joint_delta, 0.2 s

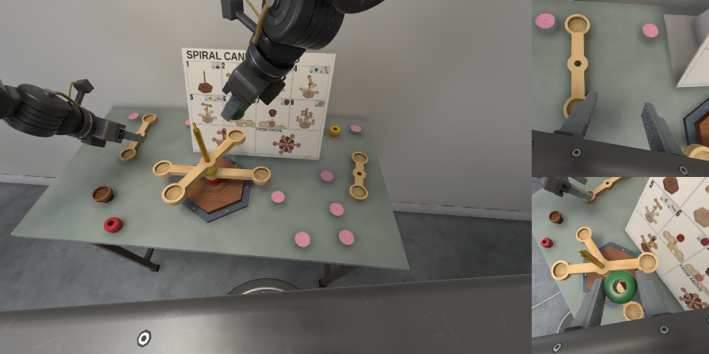R joints 129 15 -104 117 -45 5 -38, 473 37 1012, 29 49 -82, 86 -51 0, 39. L joints 96 64 -95 113 -58 -12 -67, 578 358 849, 52 -22 -82, -39 -92 0, 58. Torso joints 585. Base. Head -4 55. Camera 122 -4 1270, 57 -3 -82, -6 -100 0

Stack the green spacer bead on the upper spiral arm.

R496481508463521539441461 L473469495398527482493500 T499 B500500500 E501500
